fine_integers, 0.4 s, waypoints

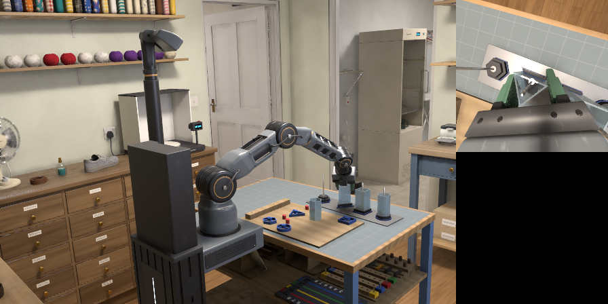R 737 -72 101, 51 26 -82, 46 -89 0, 49. Base. Camera -852 -1131 695, 64 74 -22, 75 -66 -6
73653,-7160,10086,-27915,-6763,-8780,4885,0,0,0

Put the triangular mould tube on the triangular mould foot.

73644,-7162,9993,-27926,-6772,-8773,6432,-7,0,5
